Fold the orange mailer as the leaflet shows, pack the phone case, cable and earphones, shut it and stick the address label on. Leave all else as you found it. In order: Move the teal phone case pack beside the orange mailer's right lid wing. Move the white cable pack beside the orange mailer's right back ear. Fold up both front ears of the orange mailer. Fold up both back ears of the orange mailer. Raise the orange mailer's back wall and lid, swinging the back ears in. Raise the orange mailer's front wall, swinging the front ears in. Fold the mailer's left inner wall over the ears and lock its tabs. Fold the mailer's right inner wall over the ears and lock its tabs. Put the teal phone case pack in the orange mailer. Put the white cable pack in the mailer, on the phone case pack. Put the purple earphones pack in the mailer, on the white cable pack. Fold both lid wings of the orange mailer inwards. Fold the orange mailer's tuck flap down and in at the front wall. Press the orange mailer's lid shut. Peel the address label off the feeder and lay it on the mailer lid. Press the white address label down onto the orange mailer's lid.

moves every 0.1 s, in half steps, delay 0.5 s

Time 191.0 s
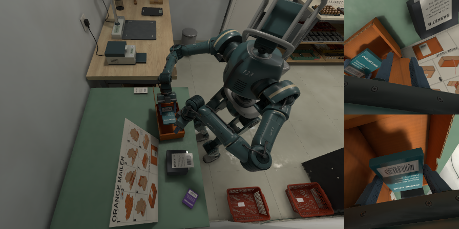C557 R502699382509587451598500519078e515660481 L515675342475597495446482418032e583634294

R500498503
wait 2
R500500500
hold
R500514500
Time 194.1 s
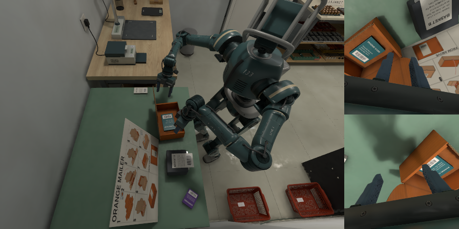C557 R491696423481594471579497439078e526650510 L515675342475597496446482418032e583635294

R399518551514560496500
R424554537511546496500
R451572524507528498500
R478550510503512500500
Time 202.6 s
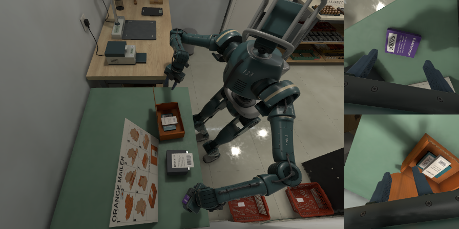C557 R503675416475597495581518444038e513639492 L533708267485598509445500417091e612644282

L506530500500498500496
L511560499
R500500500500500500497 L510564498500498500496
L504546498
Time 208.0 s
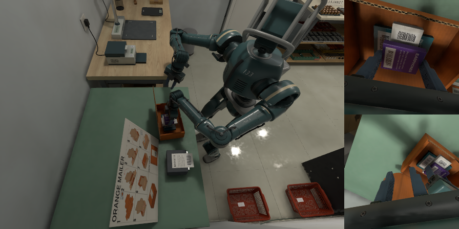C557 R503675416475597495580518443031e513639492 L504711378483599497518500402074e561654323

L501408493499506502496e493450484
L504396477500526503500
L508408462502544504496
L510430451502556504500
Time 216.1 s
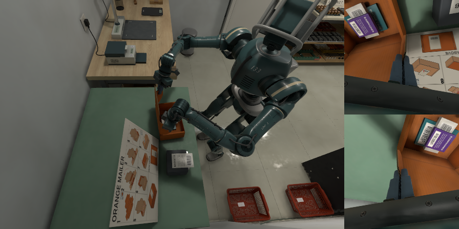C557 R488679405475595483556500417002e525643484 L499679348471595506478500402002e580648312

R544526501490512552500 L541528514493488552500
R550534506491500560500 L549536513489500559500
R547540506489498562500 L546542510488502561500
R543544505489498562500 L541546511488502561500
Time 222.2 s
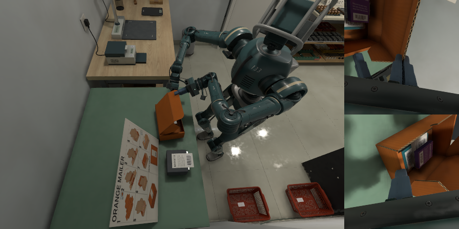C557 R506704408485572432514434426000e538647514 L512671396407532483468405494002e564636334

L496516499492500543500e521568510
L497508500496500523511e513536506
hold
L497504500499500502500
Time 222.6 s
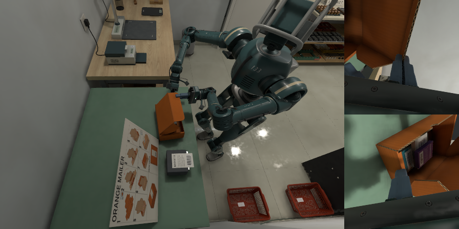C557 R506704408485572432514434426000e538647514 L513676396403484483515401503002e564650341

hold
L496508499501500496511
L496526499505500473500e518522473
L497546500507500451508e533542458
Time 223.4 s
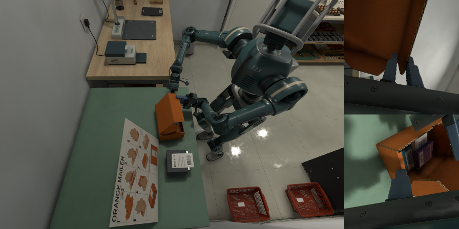C557 R506704408485572432514434426000e538647514 L512679396410460484540408507025e568662341

L516542500510500435500e504494483
L520546501509500437510e502494488
L523546501509498440500e502498491
L523544501509498440509
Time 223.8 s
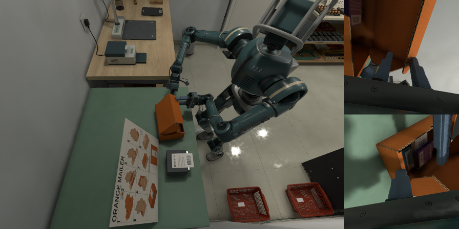C557 R506704408485572432514434426000e538647514 L514687397402501482499400500034e573665334

L520540501510500445500
L516536500508500454500
L508534499505500470500
L503534497
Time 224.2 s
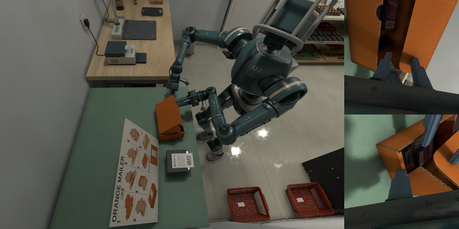C557 R506704408485572432514434426000e538647514 L518695398412544484457410493045e574665332

L500534497
L500532497
L506520500
R502520501 L511508499
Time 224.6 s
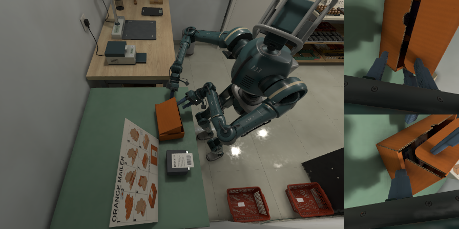C557 R506704408485572432514434426000e538647514 L523702399432572488429431488052e574666331

R502494504 L516498500
R500470506 L517494501
R499462502
hold
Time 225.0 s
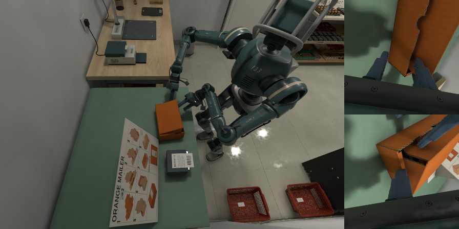C557 R506704408485572432514434426000e538647514 L524708399434574489427433487052e576668332

L500500500
hold
R498494499503500500500 L504498498499500502484
R486462486517498499500 L523482488499500507500
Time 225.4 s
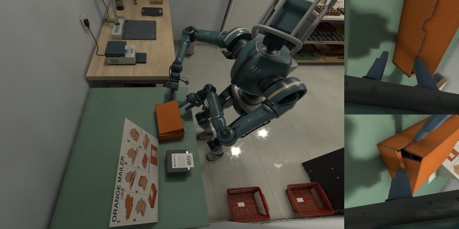C557 R506700409486574434514435425000e538645515 L528707399434574488427433487052e576669331

R476432469531496498500 L539466473498500512500
R494440439538494498500e441450403 L537470450500502513500
R516476422538496498500e443460378 L523486433500502513500
R529510425531498500500e458476386 L514496422500502513500
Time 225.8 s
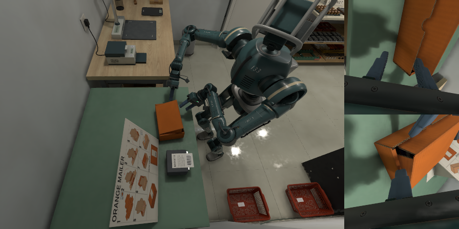C557 R506699409486574434514436425000e538645515 L528707399434574488427433487052e576668332

R531532442523498501500 L512498421497504513500e552474421
R527546471 L511498423497504513500e559470424
R522550490 L511498423500502513500e567470428
R514552502500500500500 L511500423500502513500
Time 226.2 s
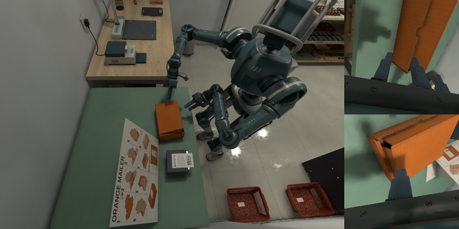C557 R504689400489587451515453413000e528636497 L535702392428569488432427489036e581666321

R512548502 L511498423498504512500
R507540501 L512500421498504512500
R504532501 L512500421500504513500
R500520500 L512500424500502513500
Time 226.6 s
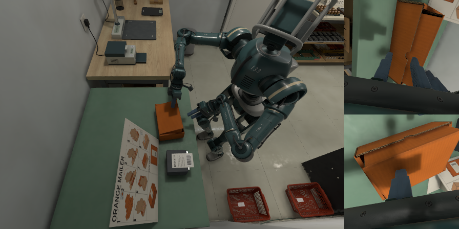C557 R510695390489593464516466407000e525637485 L537701375422561489440421491036e593661305

R500514500 L511500423498502512500
R500494500 L509500421498504512500e586460473
R497468500501500498530 L509500421500504513500e583458479
R487434500505500497500 L511496423500502513500
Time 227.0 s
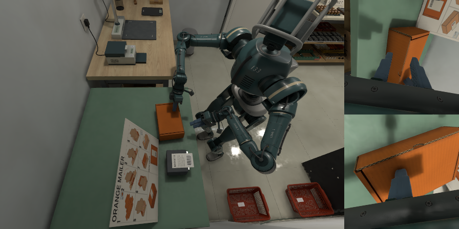C557 R512704391488592464516466407000e525641484 L540701358416554491447416493036e612655293

R472416502513498498500 L511496423500502513500
R448426503526498494500 L511498420500502513500
R425444505537498490500 L512500421500504513500
R418454504540496487500 L511498425498504512500
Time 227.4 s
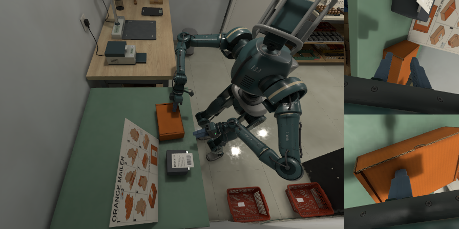C557 R512703391489593464516466407000e525640485 L542701342411546492454411496036e630647287

R422458502540496487500 L509500431498502512500
R446470501528498492500 L506500453
R477488502513500498500 L504500480499500504500
L500498497
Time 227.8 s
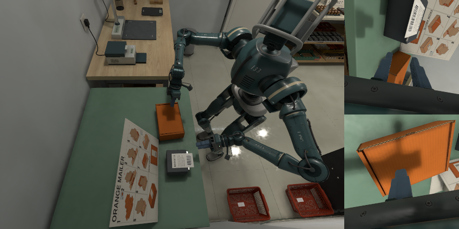C557 R504688391492597477516478404000e523630475 L545700325407537494463407497036e646640286

L499498502500500500500
L500500500
L498500499500500500482
L480508496
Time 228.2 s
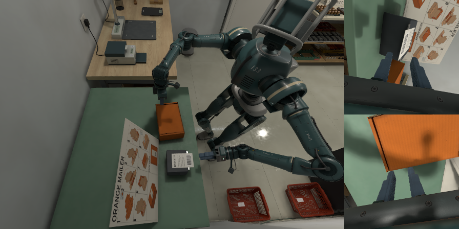C557 R491680391501600500517499402030e524626459 L547700313405531495469405498036e651637287

L452516488
L442520490
L450516494500500500482
L470510498
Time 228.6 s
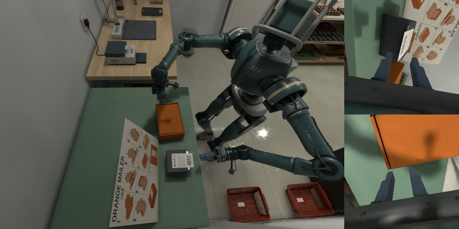C557 R491680392500600500517500401030e524626459 L547699313405531495469405498036e651637287

L488504498
hold
hold
L503502500
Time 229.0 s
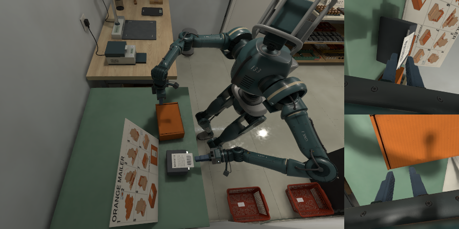C557 R491681392500600500517500401030e524626459 L538703311405531495469405499014e643642286

L507482501
L516446503
L528412508
L514416536500498500500
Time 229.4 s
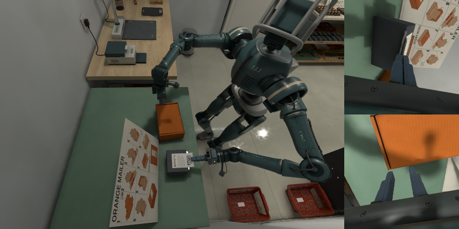C557 R491680392500600500517500401030e524626459 L535701311404528495472404499000e642642286

L489446577
L470474606500496500500e416526494
L464492614498494499500e379538500
L460500615e363546512
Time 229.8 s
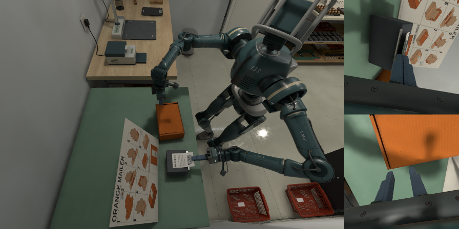C557 R491681392500600500517500401030e524626459 L537694312405530495470405499000e649637286

L460504615500496500500e360554528
L460500615502494501500e359554545
L460500615500494500500e362554564
L458500617500496500500e370550578
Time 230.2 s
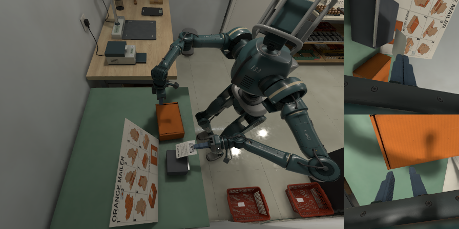C557 R491680392500600500517500401030e524626459 L535684328405530493470405498000e635641286

L460502618500496500500e381546590
L460502618500494500500e392540602
L460500615e408536611
L471498583500498500500e441522578
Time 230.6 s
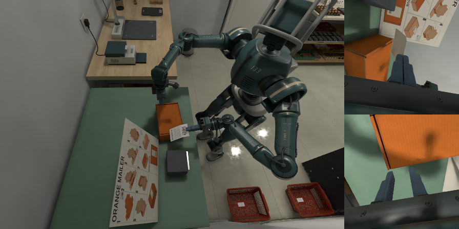C557 R491680392500600500517500401030e524626459 L526684353405530489470405497000e605652294

L490500536e476508535
hold
L500500500
hold
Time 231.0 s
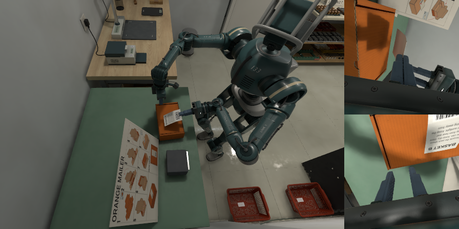C557 R491680392500600500517500401030e524626459 L517684377406531485470405496000e582661315

R501512490 L498518499
R505530475 L500542497500498500500
R509544465 L500554497
R508546462 L500550500
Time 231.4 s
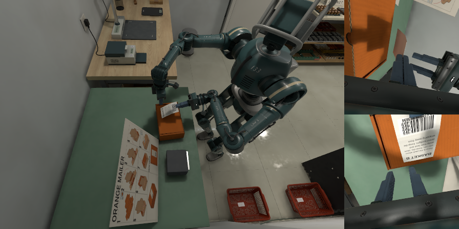C557 R491680392500600500517500401030e524626459 L514684385406531485469405495000e579662320

R507544464 L500544500
R509544465e511518465 L500542500
R505544475e509518474 L500530500
R503542490e505518485 L502514501
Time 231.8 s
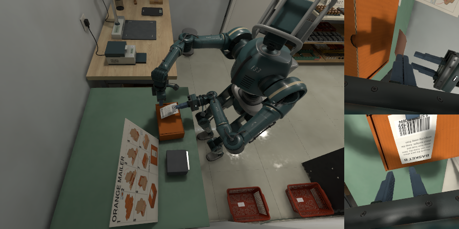C557 R491684388500600500517500401030e525629455 L514690385406531484469405495000e581665321

R501540498
R500538500
R500536500
R500532500 L500500500500500500513
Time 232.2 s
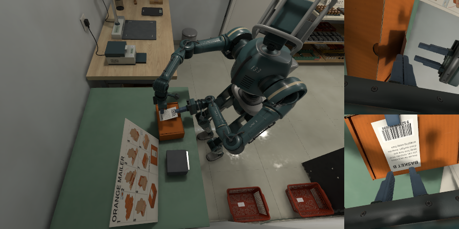C557 R493694381500600500517500401030e527633447 L514699385406531484470405495000e582669322

R500520500
L500500500
hold
hold
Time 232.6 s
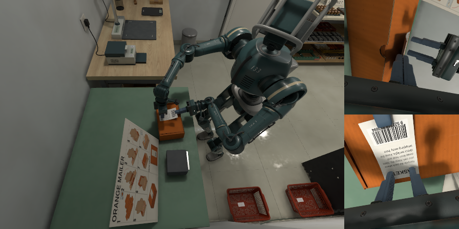C557 R493703380500600500517500401030e528638446 L514700385406531484469405495000e582669322

L510496501
L524488502e501496496
L536484504e501496496
L537484503
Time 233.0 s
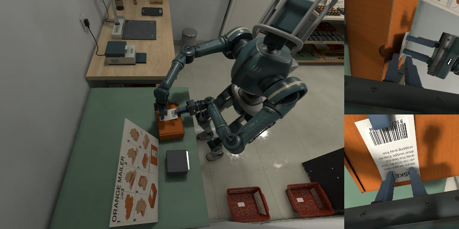C557 R493704380499600499517500401030e528638446 L514700385406531484470405495013e582669322

R500506500 L527484481504498495500
R502490501 L509482450507498485500
R520486504 L498480428510498479500
R543488508 L500482423510496479500e538452430
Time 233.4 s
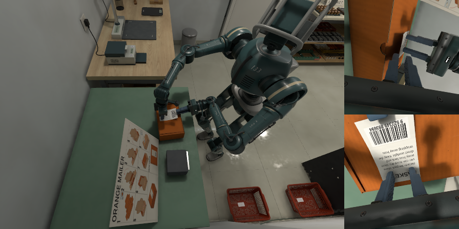C557 R493704380499600499517500401030e528638446 L518698385406531484470405495013e583668321

R542504509 L501482425511496481500e542450436
R520518504 L500482426513496479500
R504522501 L499488446507498485500
R500516500 L498494477
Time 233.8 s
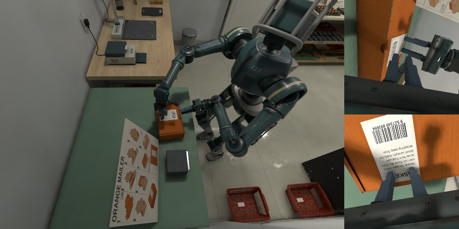C557 R493703380500600500517500401030e527637448 L522694379409538484463407492013e588664312

R500504500 L498500496501500498500
R500488500
R519482503e497486513
R546488508e494484526
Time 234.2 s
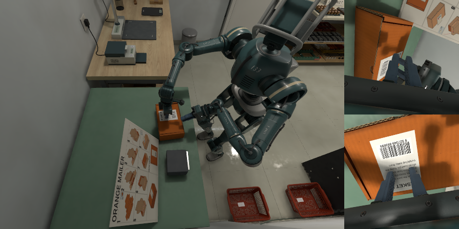C557 R500704382500600500517500401030e526638451 L523690363415552486451415483013e596655301

R545506509
R520520504
R503522500
R501516498
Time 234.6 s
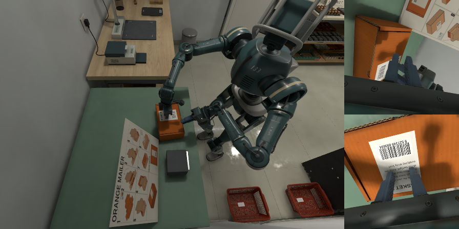C557 R500702382500600500517500401030e526636452 L523690362416553486449416483013e597654300

R500500500
R500486500
R521480503
R549486507
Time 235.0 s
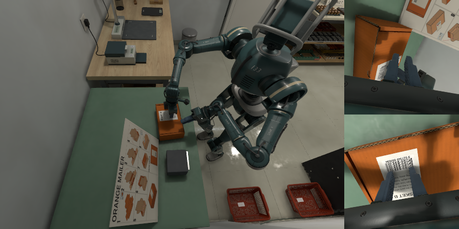C557 R507704383500600500517500401030e525637455 L523690362416553486450415483013e597655300

R545506509
R520520504
R503524500
R500516500 L500500500
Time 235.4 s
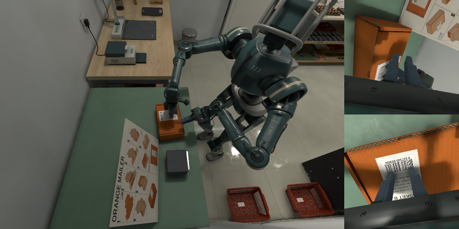C557 R507703383500600500517500401030e525636456 L523690362416553486449415483013e597655300

R500510500
hold
hold
R500488500e498484499 L497494495501498496540
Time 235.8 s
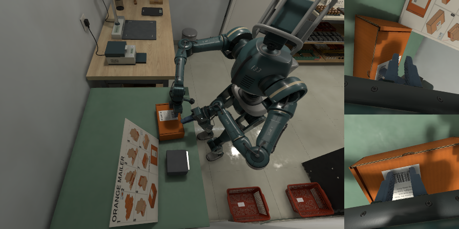C557 R515704384500600500517500401030e525637458 L523690362416553486450415483013e597655300

R499464502501500498540 L496486489504496493540
R495432503500500500500 L496480486506496492540
R492418512499500502500 L498478487506496492540
R478424529499500504500 L496480489505496491533
R465436547501500508500 L495482488506496490500
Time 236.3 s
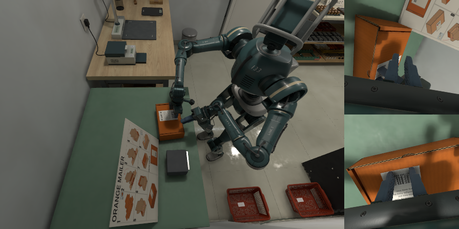C557 R515704384500600500517500401030e525636458 L523690362416553486449416483014e596654300

R458444559499502510500 L496482486508498491500
R459452557498500512500 L498484487506498492500
R475470536 L498488493
R490490512e501488511
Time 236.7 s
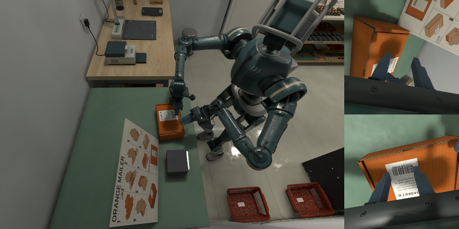C557 R513691386499600499517499401054e524628462 L522686359420558486445420477050e597651299

hold
hold
R500500500 L500502500
hold
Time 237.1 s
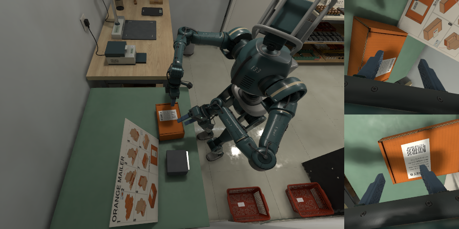C557 R505679397492600498517500401070e524623472 L521682357424564488441424473070e598648297

hold
hold
hold
hold
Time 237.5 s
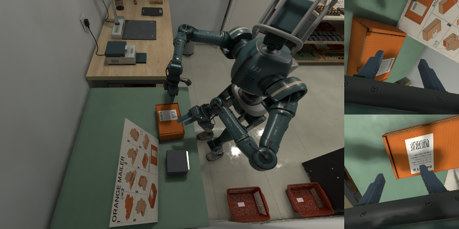C557 R505679398491600499517500401070e524622472 L521682357424564487441424473070e598647297

hold
hold
hold
hold
